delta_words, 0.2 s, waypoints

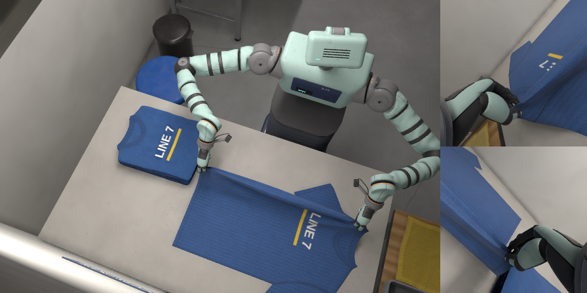R -83 1438 520, 0 100 1, -36 1 -93, 2, tips 14 33 103, 19 48 105, 4 48 105. L 491 1439 298, 1 100 1, 36 -1 93, 2, tips 12 -33 103, 18 -47 105, 2 -48 104. Base. Camera 1546, -1 92 39, 100 2 0

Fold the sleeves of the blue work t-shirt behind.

R left 10 up 40 near 30 tipaway 0 close 2t504529484i497478489m500491496 L left 10 up 40 near 30 tipaway 0 close 2t506470484i499519490m501510495 B500500501
